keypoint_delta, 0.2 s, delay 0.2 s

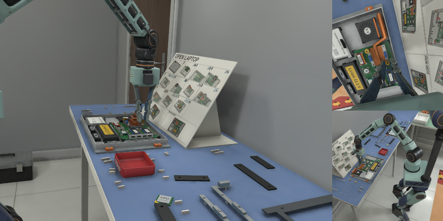R -67 283 1062, 1 100 1, 93 -1 37, 14. Base. Camera 329, 2 23 97, 100 -7 0

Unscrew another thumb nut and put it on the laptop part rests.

R489485509511499507487500491 B500500500
